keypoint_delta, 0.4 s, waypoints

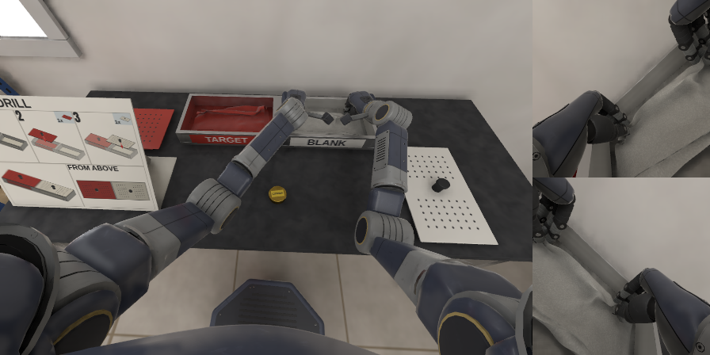R 292 539 610, 0 92 38, -13 -38 91, 0, tips 15 39 126, 21 55 127, 4 51 127, -13 47 121, -27 49 110. L 107 540 620, 3 92 39, -20 38 -90, 0, tips 16 -42 126, 23 -54 126, 4 -52 126, -13 -47 122, -28 -49 110. Base. Head 5 57. Camera 573, 0 84 54, 100 0 0

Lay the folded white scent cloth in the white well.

R500501500501502496499498504t500495498i500506498m500509498r500513501l498515500 L500501500499502496500499504t499507498i498493499m500490499r500486501l500486500
